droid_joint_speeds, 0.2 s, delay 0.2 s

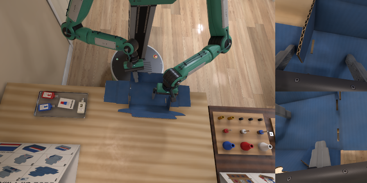R joints 8 33 -53 126 -3 -76 66, 438 -109 895, 61 13 -78, -1 -99 -17, 0. L joints 42 20 -66 93 37 -88 52, 562 39 876, 20 -4 -98, -17 -98 0, 110. Torso joints 781. Base. Camera 821 -217 1791, -32 11 -94, 13 99 7

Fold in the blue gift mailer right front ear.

[0.06, 0.00, 0.04, 0.02, 0.06, -0.03, -0.03, 1.00, 0.00, 0.00, 0.00, 0.00, 0.00, 0.00, 0.00, 0.00, 0.000, 0.000, 0.000, 0.00]
